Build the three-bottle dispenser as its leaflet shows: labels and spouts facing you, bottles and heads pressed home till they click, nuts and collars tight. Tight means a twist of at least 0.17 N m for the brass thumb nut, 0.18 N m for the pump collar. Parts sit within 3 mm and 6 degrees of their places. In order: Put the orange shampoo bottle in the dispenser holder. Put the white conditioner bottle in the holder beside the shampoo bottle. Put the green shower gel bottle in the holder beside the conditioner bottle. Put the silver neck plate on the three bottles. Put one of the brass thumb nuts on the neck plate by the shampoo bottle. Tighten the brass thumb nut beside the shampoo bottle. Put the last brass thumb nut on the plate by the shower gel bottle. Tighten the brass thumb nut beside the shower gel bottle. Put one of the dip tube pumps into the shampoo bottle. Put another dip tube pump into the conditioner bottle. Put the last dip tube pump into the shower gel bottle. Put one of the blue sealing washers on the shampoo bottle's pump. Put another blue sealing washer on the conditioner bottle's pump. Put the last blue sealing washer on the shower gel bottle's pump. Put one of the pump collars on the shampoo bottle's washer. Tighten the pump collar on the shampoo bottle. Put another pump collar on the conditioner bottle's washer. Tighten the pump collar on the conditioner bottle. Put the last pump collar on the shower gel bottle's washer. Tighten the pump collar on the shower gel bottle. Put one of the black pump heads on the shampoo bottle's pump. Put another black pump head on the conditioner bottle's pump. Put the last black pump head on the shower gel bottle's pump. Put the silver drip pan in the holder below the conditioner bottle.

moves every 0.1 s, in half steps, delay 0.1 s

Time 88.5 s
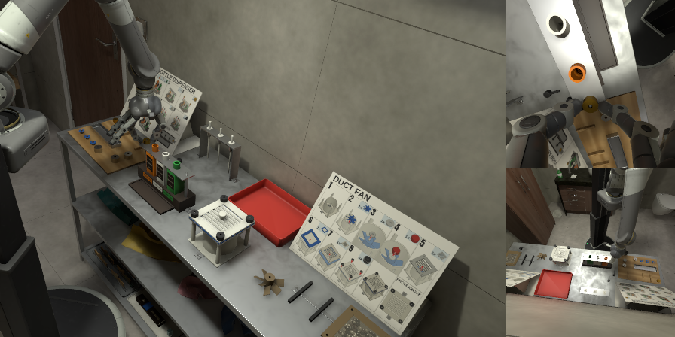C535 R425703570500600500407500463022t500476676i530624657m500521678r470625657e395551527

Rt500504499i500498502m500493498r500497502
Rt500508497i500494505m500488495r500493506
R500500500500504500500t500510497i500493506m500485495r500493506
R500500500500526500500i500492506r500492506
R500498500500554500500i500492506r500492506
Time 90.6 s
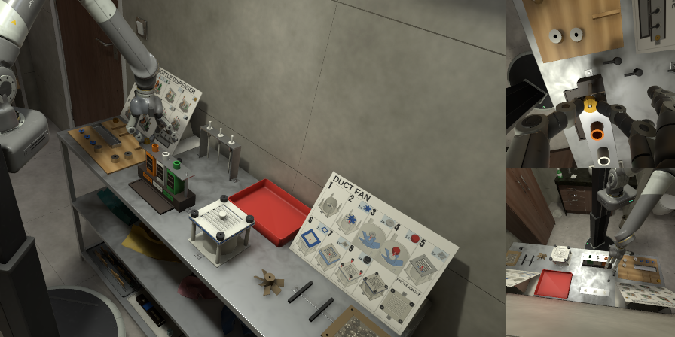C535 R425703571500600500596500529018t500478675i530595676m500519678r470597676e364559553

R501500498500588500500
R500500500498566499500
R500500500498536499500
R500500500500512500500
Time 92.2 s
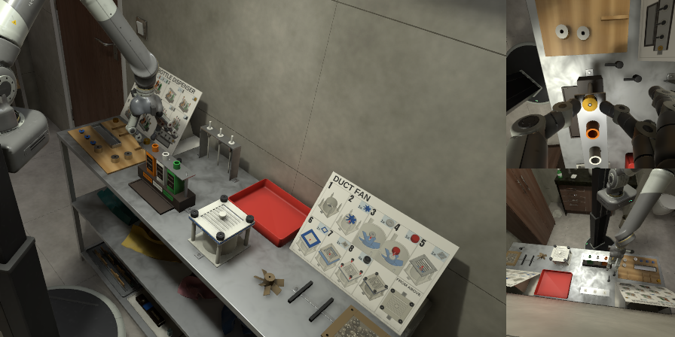C535 R425703571500600500566500575029t500472676i530605672m500525678r470606671e371554546

R500498500500394500500i500513490r500514489
R500500500500394500500i500509492r500511491
R500500500500394500500i500504496e529492477
R498500499500396500500r500504497
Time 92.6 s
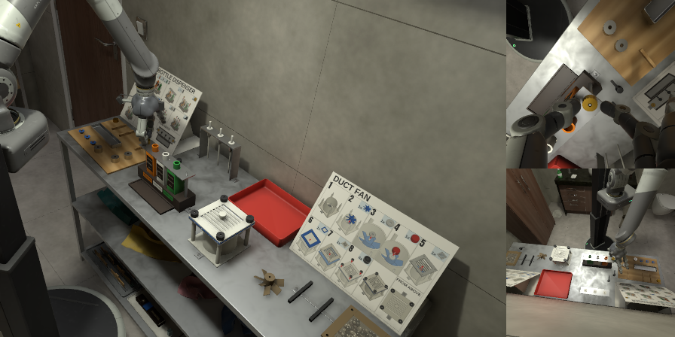C535 R425703571500600500489500599030t500472676i530619662m500526678r470622659e379551540

R498500499500396500500i500508493
R500500500500394500500
R500500500500394500500i500505496
R500500500500394500500
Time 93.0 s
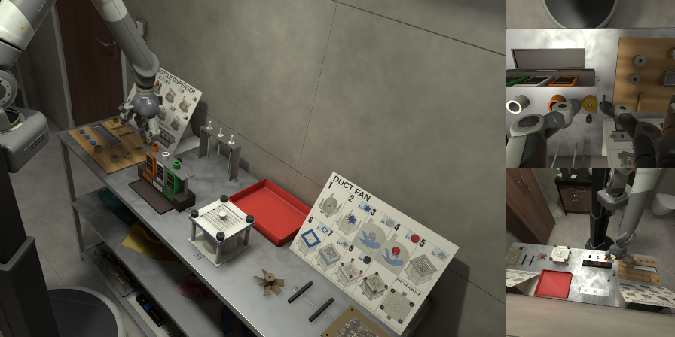C535 R425703571500600500414500551030t500472676i530625657m500526678r470625657e387550533

R498498499500394500500
R500500497500398500500
R501504498500414500500
R500506500500434500500
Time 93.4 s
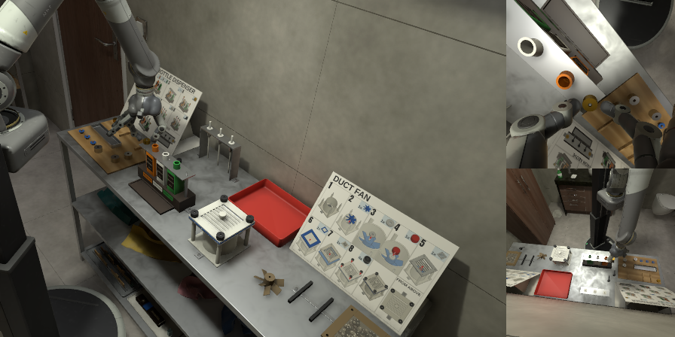C535 R425703570500600500401500485030t500472676i530625657m500526678r470625657e394550528

R500504500500464500500
hold
hold
Rt500504500m500496500
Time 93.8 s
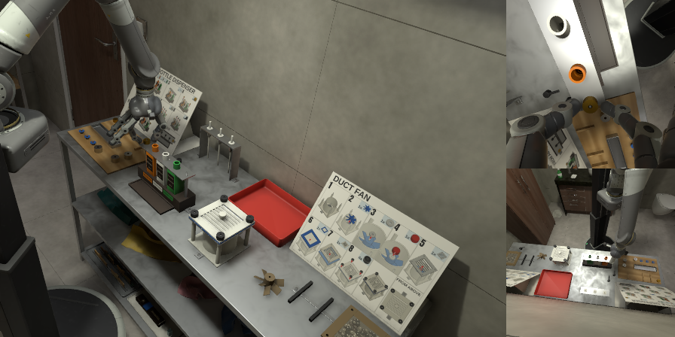C535 R425703570500600500408500462030t500472676i530625657m500526678r470625657e395551527

Rt500505500m500495500
Rt500505500
Rt500501500m500499500
Rt500503499i500498501m500496499r500498502
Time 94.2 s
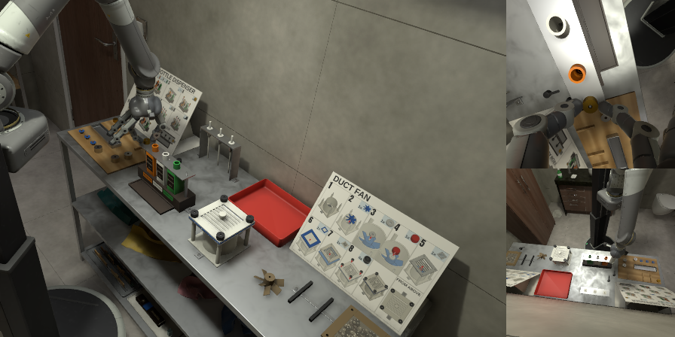C535 R425703570500600500407500463022t500476676i530624657m500522678r470625657e395551527

Rt500506498i500495504m500490497r500493506
R500500500500504500500t500509497i500493506m500486495r500493506
R499500502500526500500t500509497i500492506r500492506e486500512
R499500502500554500500t500510497i500492506m500487495r500492506
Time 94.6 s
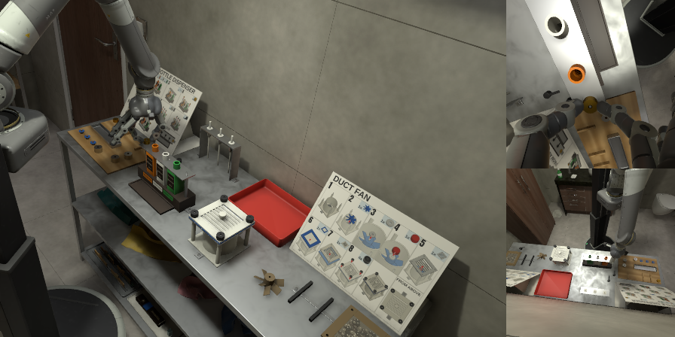C535 R425704570500600500403500476019t500477676i530616664m500519677r470616664e394551528

R499500502500582500500i500492506r500492506
R499500502500600500500i500492505r500492505
R499500502500608500500i500492505r500492505
R500500503500610500500i500492505r500492505
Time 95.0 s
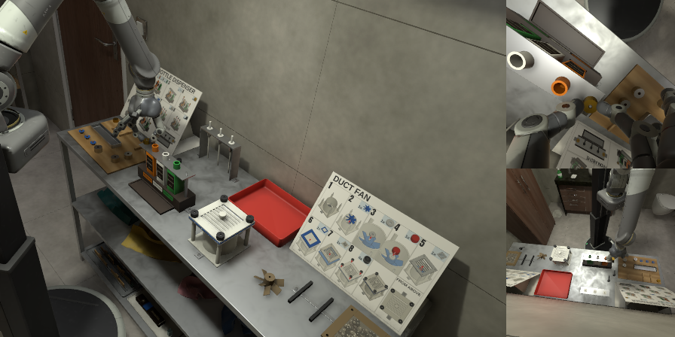C535 R425704570500600500409500541018t500478676i530608669m500519677r470608670e388551533

R500500503500608500500i500492505r500492505e464504532
R502500501500608500500i500492505r500492504
R502500501500608500500
R502500501500608500500
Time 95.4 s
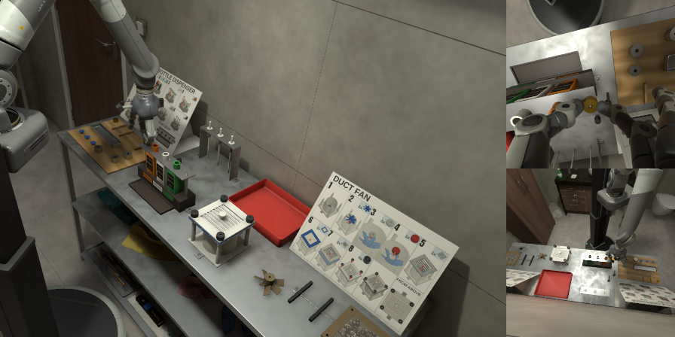C535 R425704571500600500470500596018t500478676i530599675m500519677r470598675e381552539

R502500501500608500500r500496502
R502500501500608500500e460514534
R503500500500608500500
R503500500498608499500
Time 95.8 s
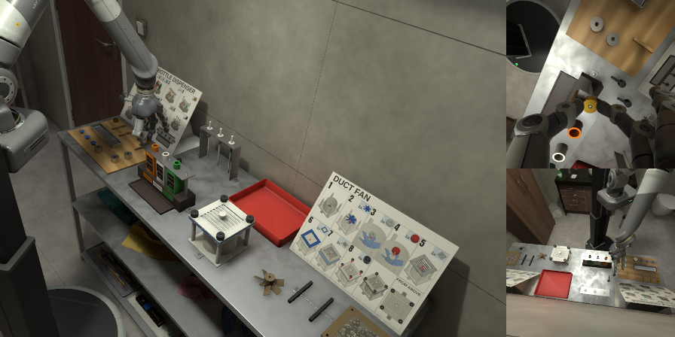C535 R425704571500600500552500586018t500477676i530598675m500519677r470595676e372555546

R503500500498608499500
R501500498500608500500
R501500498500608500500
R501502498500604500500
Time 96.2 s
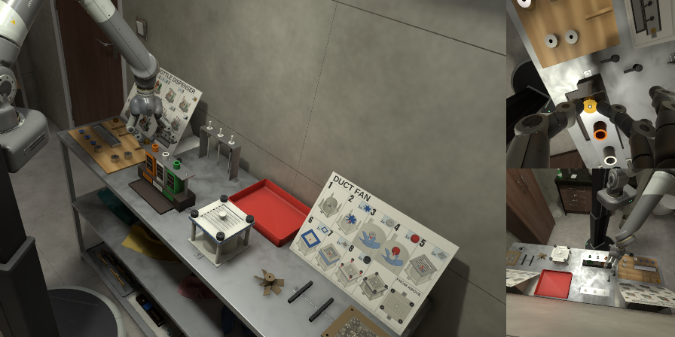C535 R425704571499600500598501519018t500477676i530598675m500519677r470595677e363559553

R501500498500588500500e461526530
R501500498498566499500
R501500498498536499500
R501500498501512498500
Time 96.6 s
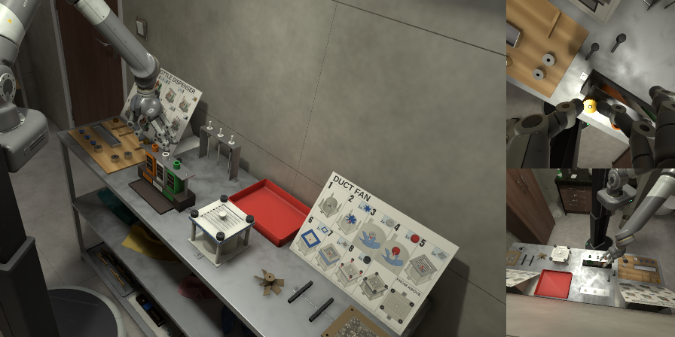C535 R425704571500600500595500468018t500477676i530598675m500519677r470595677e357564558

hold
hold
R501498498500490500500t500508498m500491497
R501496498500480500500t500503499m500497499
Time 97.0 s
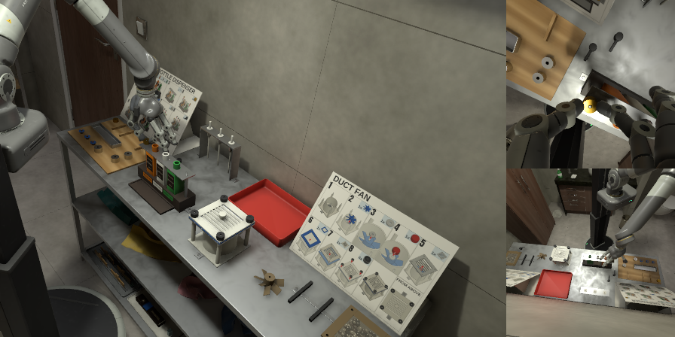C535 R425704571500600501595500470018t500477676i530598675m500519677r470595677e357563558

R501496498498462499500t500499500m500501500
R500496500498442499500t500498500m500502500
R500498500499418502500t500496500m500504500
R500500500499400502500t500496500m500504500
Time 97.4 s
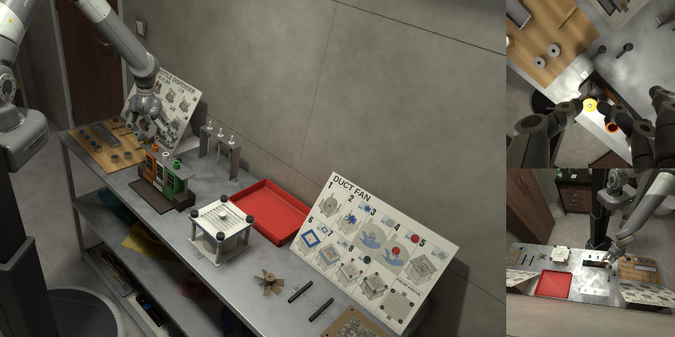C535 R425703571500600500599500513022t500475676i530598675m500521677r470594677e362559554

R502498501500394500500
R499498502500394500500i500506497m500502500r500507497
R497500500500394500500i500515491m500502501r500517491
R500500500500394500500i500515491r500523486
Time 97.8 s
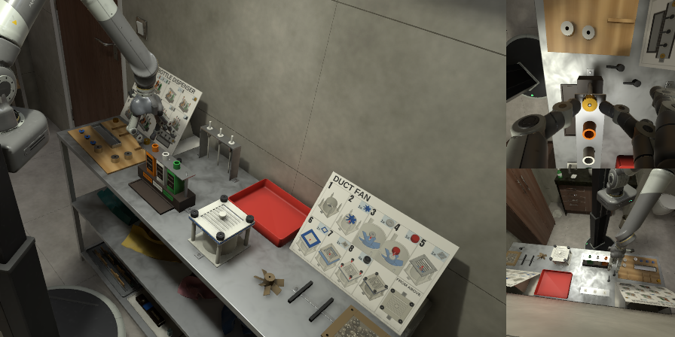C535 R425703571500600500549500587029t500472676i530607671m500524678r470605672e371554546

R500500500500394500500i500513491r500519487e532488472
R499498502500396500500i500511492m500501500r500512491
R497500500499396502500i500509492r500508493
R498500499499394502500i500508493r500505495
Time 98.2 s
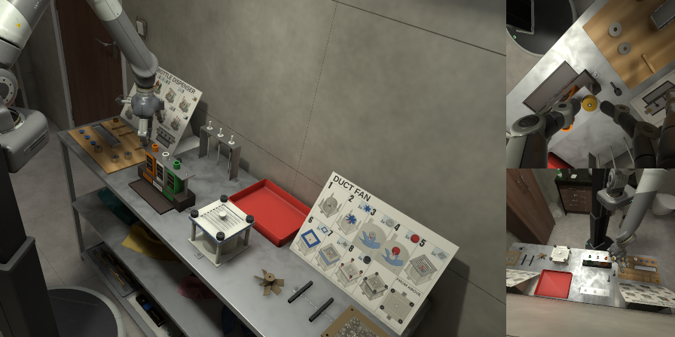C535 R425703571500600500480500598030t500472676i530619662m500525678r470621660e379552540

R501500498500394500500i500505495r500504497
R498500499500394500500i500504497
R498500499500394500500
R500500500500396500500e530496475
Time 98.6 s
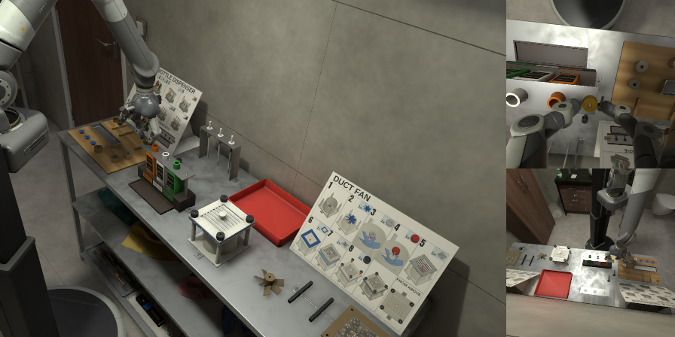C535 R424703571500600500414500551030t500472676i530625656m500526678r470625657e387550533

R501498498500396500500
R500500500500398500500
R500504500502412501500
R500506500499434502500e520506488
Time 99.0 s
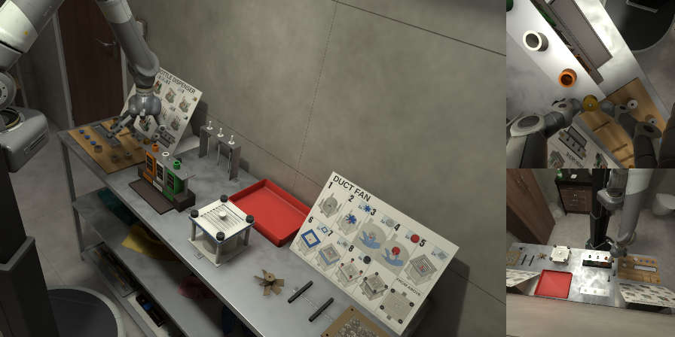C535 R425703571500600500403500478030t500472676i530625657m500526678r470625657e394550528

R500504500500464500500
hold
hold
hold
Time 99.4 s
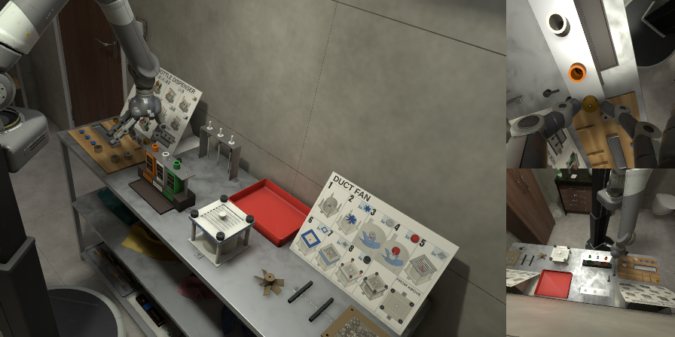C535 R425704570500600500407500462030t500472676i530625657m500526678r470625657e395551527

Rt500505500m500496500
Rm500495500
Rt500506500m500495500
Rt500502499m500498499
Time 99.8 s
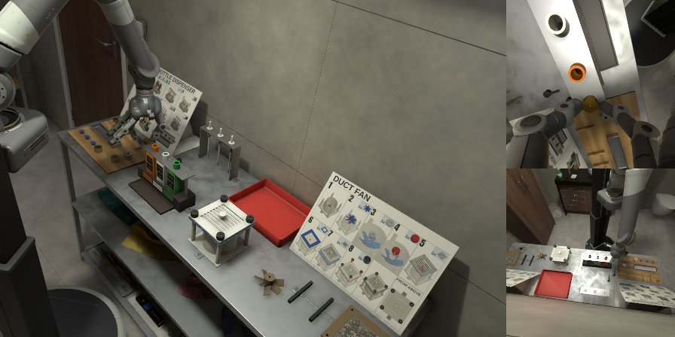C535 R425704571500600500407500463022t500476676i530625657m500522678r470625657e394551527

Rt500504498i500498501m500494498r500498502
Rt500507497i500494505m500490496r500493506
R498500499500504500500t500508497i500492506m500488496
R500500500500528500500t500509497i500492506m500488496r500492506
R500498500500550500500i500492506r500492506
